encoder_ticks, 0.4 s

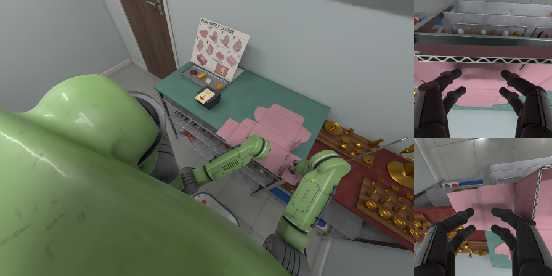R joints -7 -25 61 81 128 124 56, 499 -187 861, 30 -11 -95, 10 99 -9, 30, tips 18 -23 147, 18 23 146, -18 23 146, -18 -23 147. L joints -28 -19 39 93 133 101 85, 508 45 833, 54 1 -84, -2 100 0, 71, tips 19 40 147, 18 -47 148, -18 -41 147, -18 40 146. Torso joints 678. Base. Camera 84 42 1508, 38 31 -87, 63 -77 0
1973,1758,2741,2970,3508,3454,2686,30,18,-23,147,18,23,146,-18,23,146,-18,-23,147,1729,1827,2496,3107,3566,3199,3020,71,19,40,147,18,-47,148,-18,-41,147,-18,40,146,678,0,0,2048

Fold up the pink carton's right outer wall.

1933,1573,2610,3235,3494,3200,2959,30,18,-23,147,18,23,146,-18,24,147,-18,-23,147,1754,1989,2550,2879,3546,3401,2896,91,18,53,147,18,-54,147,-18,-53,147,-18,53,146,678,0,0,2048
